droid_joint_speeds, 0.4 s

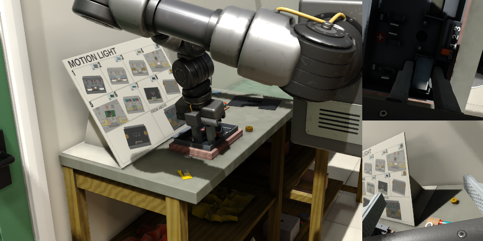R joints 4 44 16 138 -49 -16 -94, 497 -281 184, 82 57 -10, 55 -82 -19, 110. L joints 106 15 -116 125 -49 -4 -71, 404 49 26, 2 -26 -97, -100 -5 0, 27. Torso joints 683. Base. Camera -169 944 486, 55 -76 -35, -82 -58 -3

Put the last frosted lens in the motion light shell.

[0.64, 0.41, -0.58, -0.52, -0.46, 0.22, 0.11, 0.43, 0.21, 0.13, 0.11, 0.09, -0.06, 0.22, 0.04, 0.75, 0.000, 0.000, 0.000, 0.000]
